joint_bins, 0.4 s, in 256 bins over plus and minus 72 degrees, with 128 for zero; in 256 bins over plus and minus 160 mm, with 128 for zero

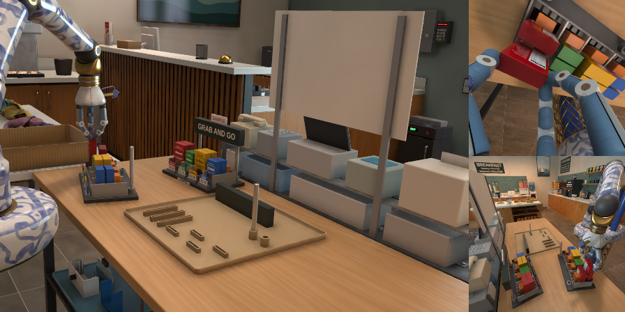R joints -54 34 -13 85 6 60 146, 436 365 158, 4 -1 -100, -27 -96 0, 39, tips 0 -68 147, 7 2 146, -7 2 146. Torso joints 536. Base. Camera -60 -1055 491, 57 78 -25, 81 -58 5

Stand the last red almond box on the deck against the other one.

131 132 129 132 130 119 125 43 128 128 128 128 128 128 128 128 128 128 128 128 128
